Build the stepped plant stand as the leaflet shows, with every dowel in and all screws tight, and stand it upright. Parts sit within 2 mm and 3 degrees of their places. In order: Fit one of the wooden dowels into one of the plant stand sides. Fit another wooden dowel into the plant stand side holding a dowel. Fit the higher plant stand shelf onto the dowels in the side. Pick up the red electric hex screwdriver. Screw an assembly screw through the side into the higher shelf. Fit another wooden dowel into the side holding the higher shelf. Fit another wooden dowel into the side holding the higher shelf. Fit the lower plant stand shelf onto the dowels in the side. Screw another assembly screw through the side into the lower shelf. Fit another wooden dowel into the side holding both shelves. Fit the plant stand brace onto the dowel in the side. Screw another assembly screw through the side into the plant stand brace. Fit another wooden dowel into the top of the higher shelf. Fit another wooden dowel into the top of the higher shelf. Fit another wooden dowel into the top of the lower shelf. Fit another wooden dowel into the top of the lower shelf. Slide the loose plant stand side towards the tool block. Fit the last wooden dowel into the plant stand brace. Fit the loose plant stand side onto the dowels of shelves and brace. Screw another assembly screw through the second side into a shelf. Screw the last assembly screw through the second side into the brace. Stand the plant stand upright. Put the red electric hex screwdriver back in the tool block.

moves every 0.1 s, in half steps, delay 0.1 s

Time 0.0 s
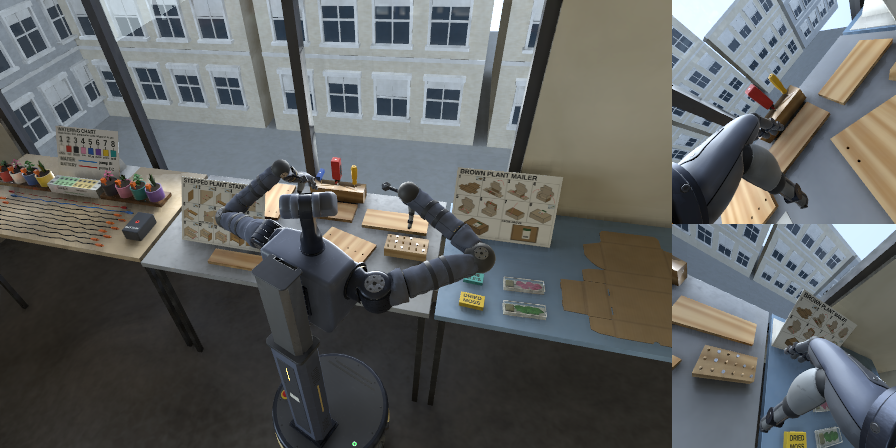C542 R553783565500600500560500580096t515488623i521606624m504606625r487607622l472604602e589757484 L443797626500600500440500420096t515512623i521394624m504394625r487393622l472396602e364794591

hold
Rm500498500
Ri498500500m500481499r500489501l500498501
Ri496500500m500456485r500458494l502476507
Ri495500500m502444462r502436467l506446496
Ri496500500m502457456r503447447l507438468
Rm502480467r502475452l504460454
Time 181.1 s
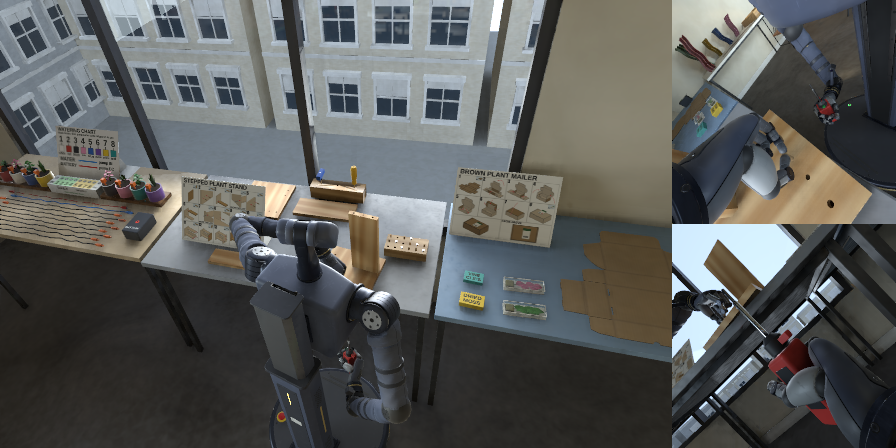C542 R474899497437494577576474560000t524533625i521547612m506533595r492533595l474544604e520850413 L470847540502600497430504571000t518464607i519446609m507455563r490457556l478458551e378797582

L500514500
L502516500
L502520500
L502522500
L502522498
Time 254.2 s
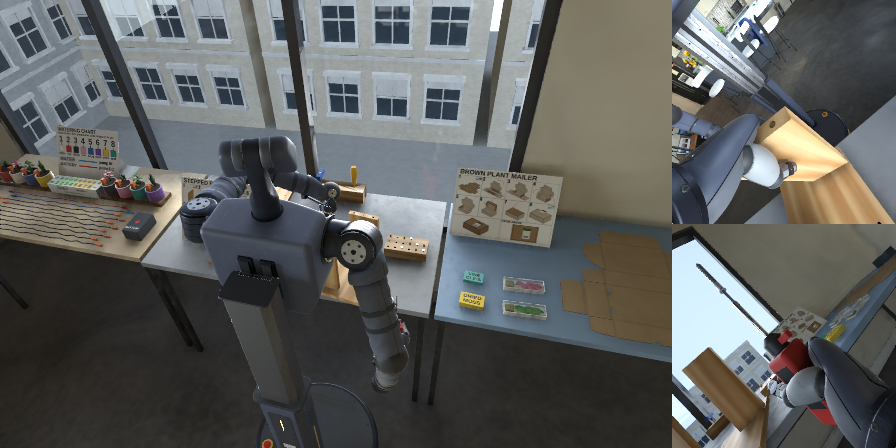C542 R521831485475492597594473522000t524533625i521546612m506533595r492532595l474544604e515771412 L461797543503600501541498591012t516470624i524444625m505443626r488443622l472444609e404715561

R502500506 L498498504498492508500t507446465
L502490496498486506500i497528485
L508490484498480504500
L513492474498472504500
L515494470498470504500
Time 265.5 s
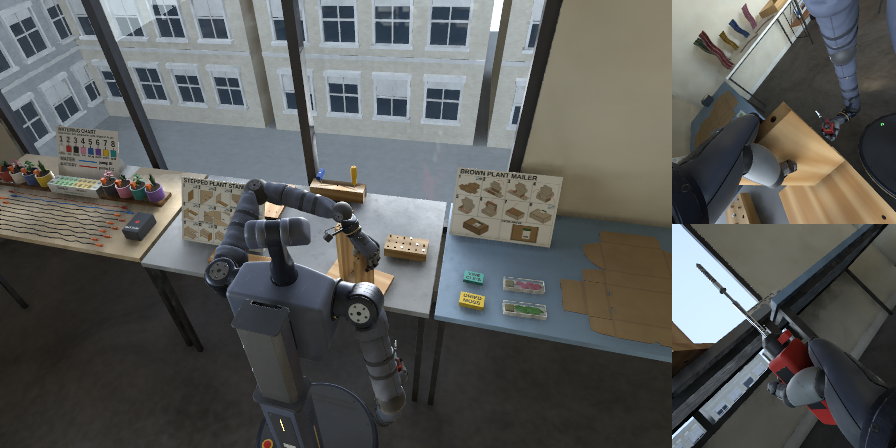C542 R522897485475493597594473522000t524533625i521546612m506533595r492532595l474544604e515836414 L502796517499600501421499562011t517470624i521443625m505445625r487447621l473448609e410738557

R500532502e502536494 Le494526498
R498532502e504534492 Le494526498
R500528500e506532488 Le494528498
R500526500e506530488 Le496526498
R500522500e504526492 Le496522498
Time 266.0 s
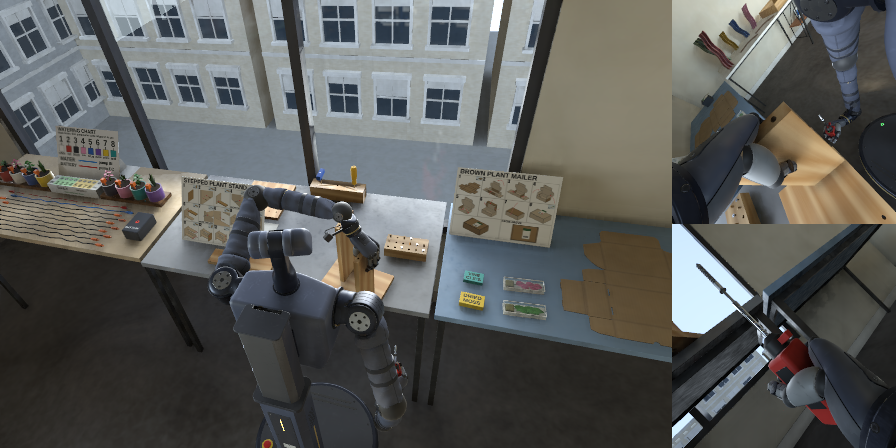C542 R522906485475493597594473522000t524533625i521546612m506533595r492532595l474544604e516845413 L502796517499600501422499562011t517470624i521443625m505445625r487447621l473448609e409744556

R498520500e500522498 L500500502e496520500
R498518500e500518500 Le498516500
R498516500e500518500 Li497531482m500512494r500501500l500499500e498514500
R500514500e500514498 Le498514500
R500510500e500512498
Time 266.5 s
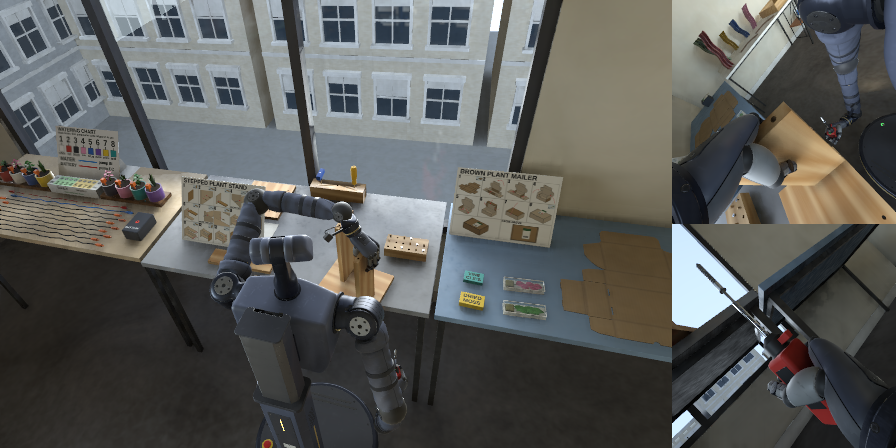C542 R522911485475493597594473522000t524533625i521546612m506533595r492532595l474544604e516850412 L502796517499600501422499562011t517470624i521443625m506445625r487447622l473448609e409747555

R500506500e500510498
R500504500e500506498 Lr500503499l500501500
Re502502498
hold
hold
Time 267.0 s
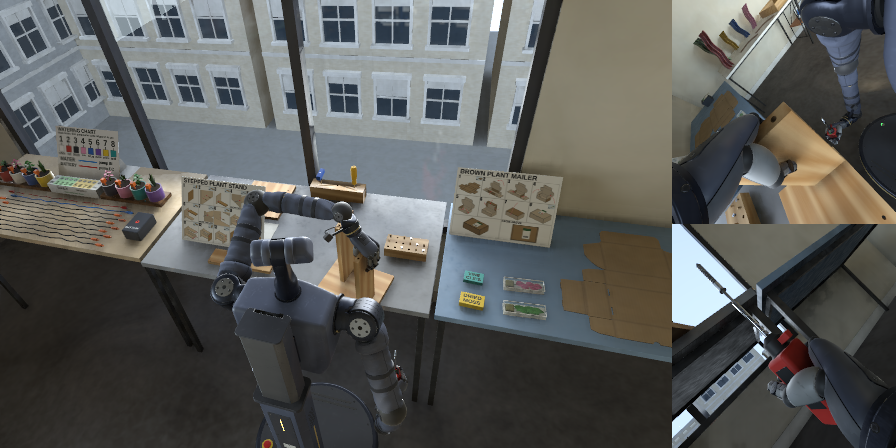C542 R522912485475493597594473522000t524533625i521546612m506533595r492532595l474544604e516851412 L502796517499600501421499562011t517470624i521443625m506445625r486447622l472448609e409748555

R481498528500498504500
R463496557500494508500
R454496579498486506500
R456496587498480500500
R456492591500480498500
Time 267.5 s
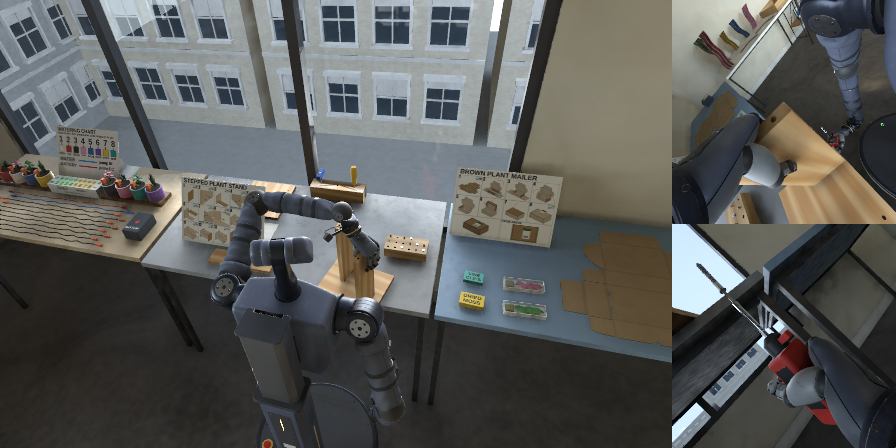C542 R514911498469491595593477529000t524533625i521546612m506533595r492532595l474544604e515853415 L502796517499600501421499562011t517470624i521443625m506445625r486447622l472448609e409748555

R452490591500480496500
R450488589498482496500
R452486585498486496500
R458488573498488496500
R467490557498490496500
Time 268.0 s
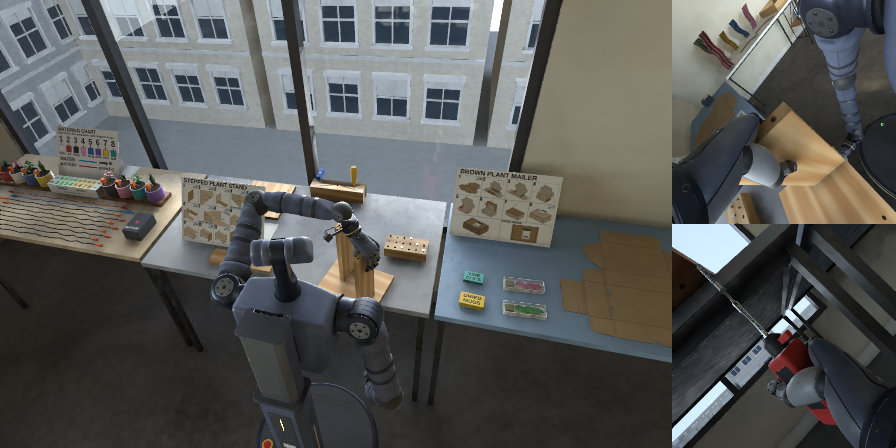C542 R500908523453492588586473543000t524533625i521546612m506533595r492532595l474544604e515857429 L502796517499600501422499562011t517470624i521443625m506445625r486447622l472448609e409748555

R481494532
hold
R500500500
hold
hold
hold
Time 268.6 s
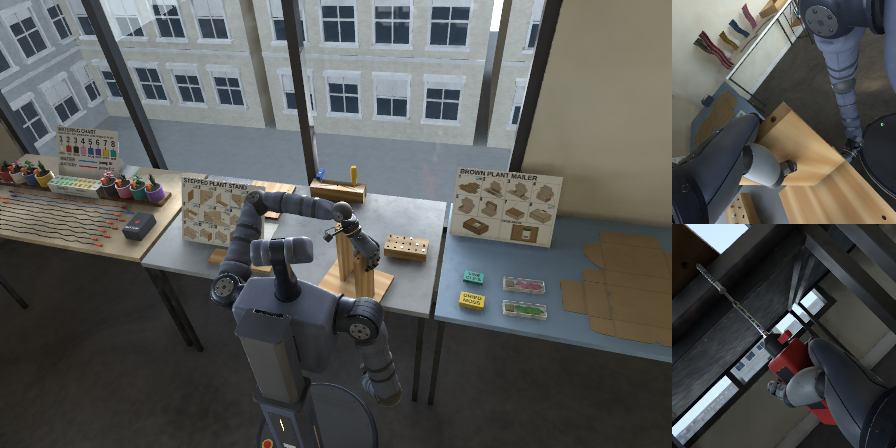C542 R497907527451493587585473546000t524533625i521546612m506533595r492532595l474544604e514858431 L502796517499600501422499562011t517470624i521443625m506445625r486447622l473448609e409748555

R492494504
R484490508
R486488506
R494490502
R498490500
R500488500
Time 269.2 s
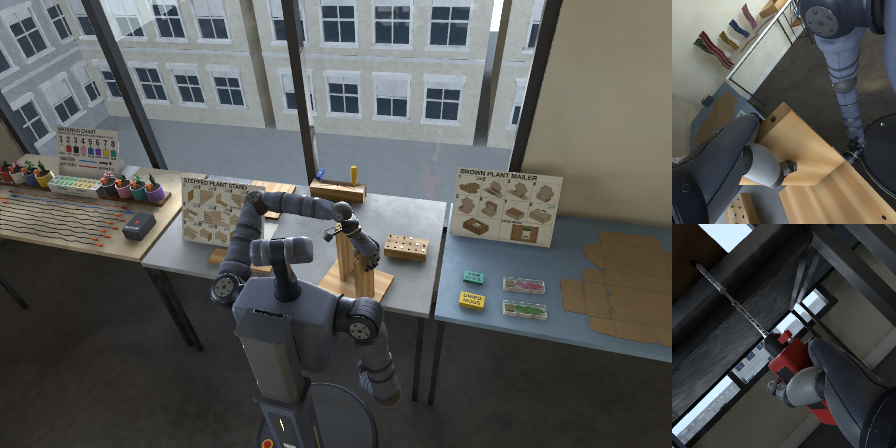C542 R495905528451493587585473545000t524533625i521546612m506533595r492532595l474544604e514858429 L502796517499600501422499562011t517470624i521443625m506445625r486447622l473448609e409748555

R500492500
hold
hold
R500496500
R500490500
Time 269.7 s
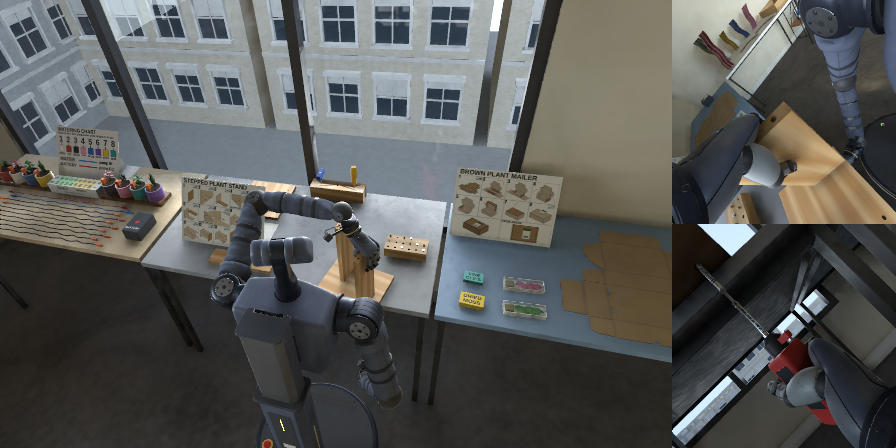C542 R495903528451493587585473546000t524533625i521546612m506533595r492532595l474544604e515857428 L502796517499600501422499562011t517470624i521443625m506445625r486447622l473448609e409748555

R500488500
R500488500
R500488500
R500488500
R500488502
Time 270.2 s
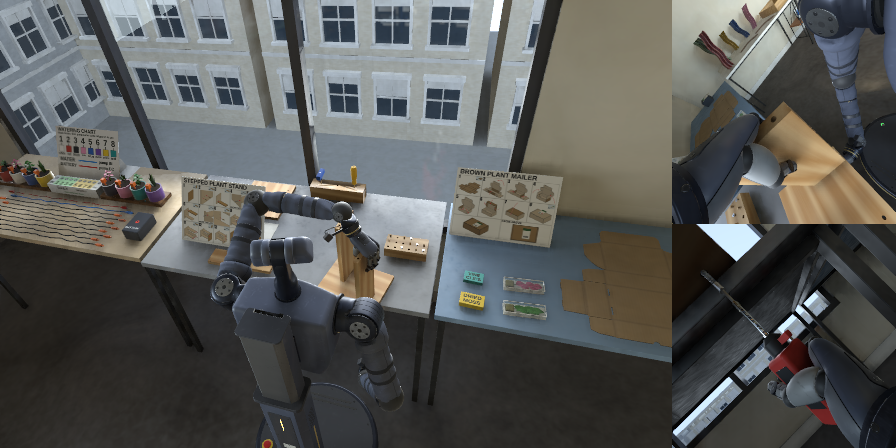C542 R495900528451493587585473546000t524533625i521546612m506533595r492532595l474544604e516856425 L502796517499600501422499562011t517470624i521443625m506445625r486447622l472448609e409748555

R500488502
R500488500
R500490500
hold
R500498500 L498500500500500500500
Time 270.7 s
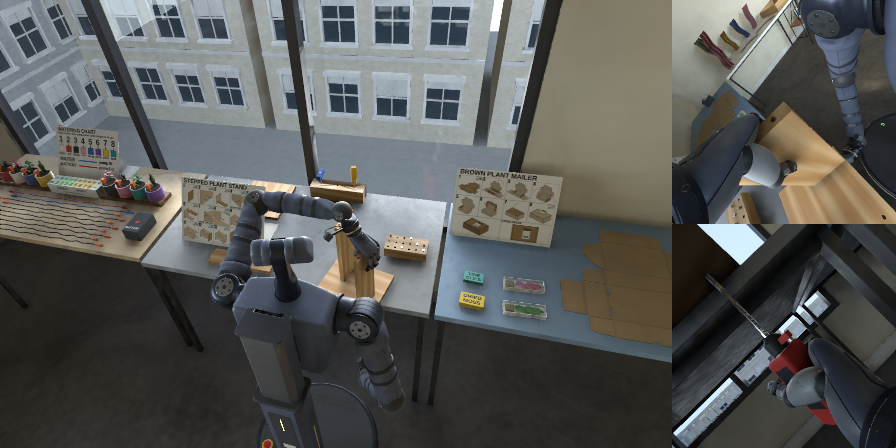C542 R495898528451492587585473545000t523533625i521546612m506533595r492532595l474544604e516856424 L502796517499600501421499562011t517470624i521443625m506445625r486447622l472448609e409747555

R498500500
hold
hold
hold
Lr501504499l500499500
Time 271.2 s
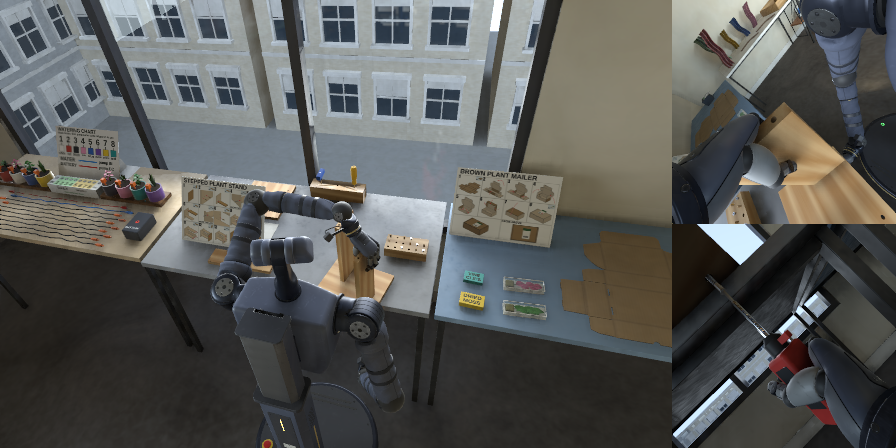C542 R495899528451492587585473545000t523533625i521547612m506533595r492532595l474544604e516856425 L502796517499600501421499561011t517470624i521443625m506445625r486447622l473448609e409747555

hold
L500500500
R500498500 L500506500r501501500
L500510502
L500516502
L502522504
L502526504
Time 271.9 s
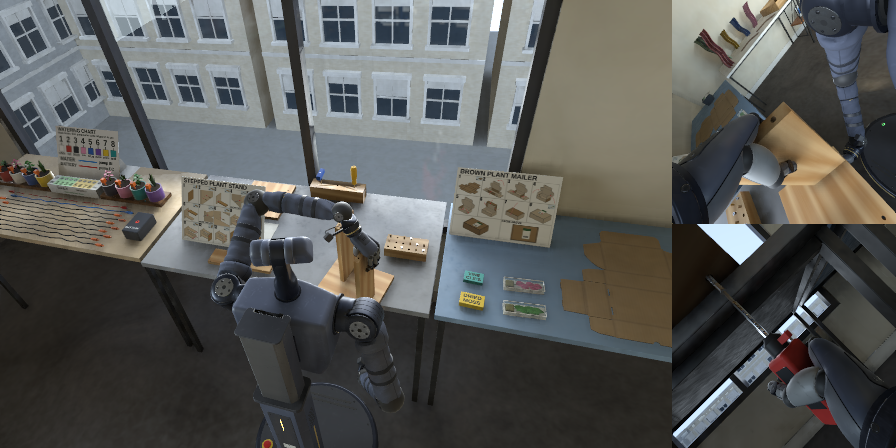C542 R494899528451492587585473545000t523533625i521547612m506533595r492532595l474544604e516856425 L502796517499600501421499561011t517470624i521443625m506445625r487447623l472447609e409747555

L502532504t507447465i498528484m499515492r501506497l500501500
hold
hold
L500532504r501507497l500499500
L500536506
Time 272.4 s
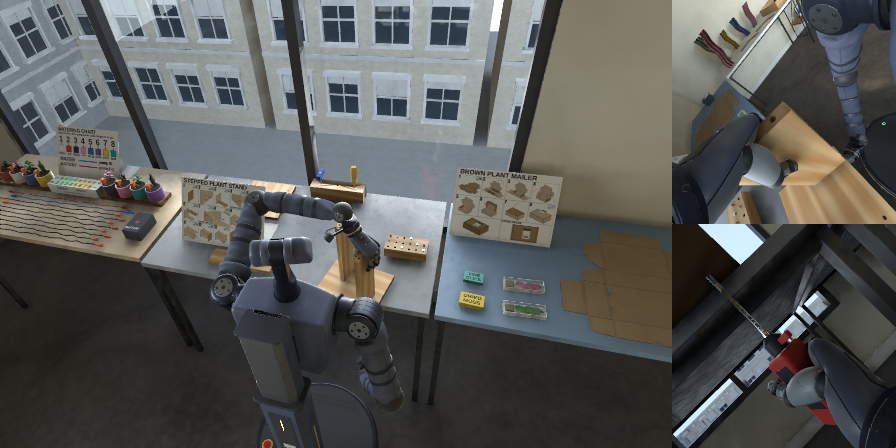C542 R494899528451492587585473545000t524533625i521547612m506533595r492532595l474544604e516856425 L502797517499600501421499562010t519470624i521444625m501446624r487448622l472448609e409748555

L500540506
Lm504513493r501505498l501501500
R502496500 L500542506
R502494500
R500492500
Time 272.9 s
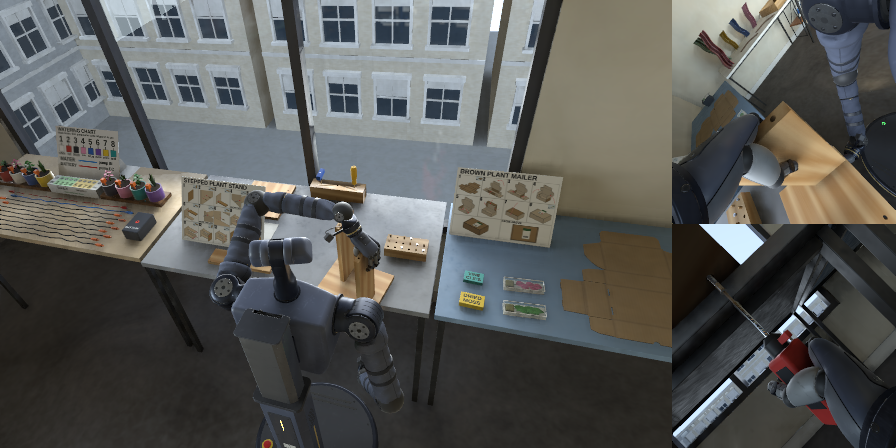C542 R494898528451493587585474545000t523533625i521547612m506533595r492532595l474544604e516856424 L502797517500600502421499562010t519470624i521444625m507446625r487448622l473448609e410748555

R500492500
R502490500 L498542504
hold
hold
hold
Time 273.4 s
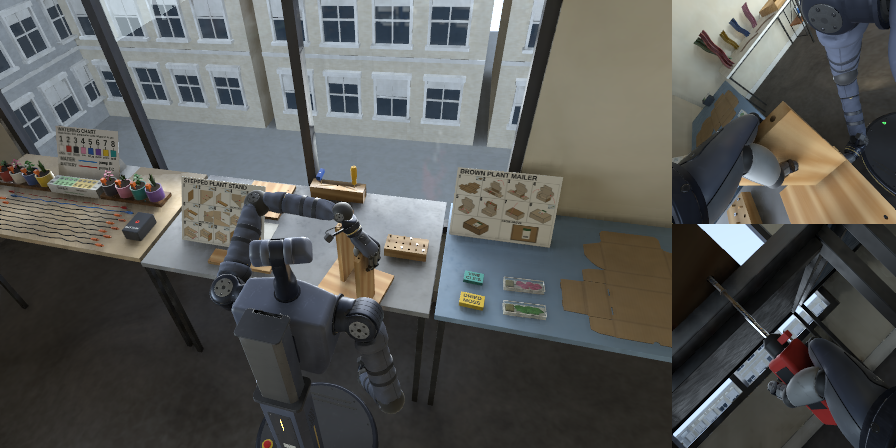C542 R494898528451493587585474545000t523533625i521547612m506533595r492532595l474544604e516856424 L502797517500600502421499562010t519470624i521444625m507446625r487448622l473448609e409748555

hold
hold
hold
R500492500
hold
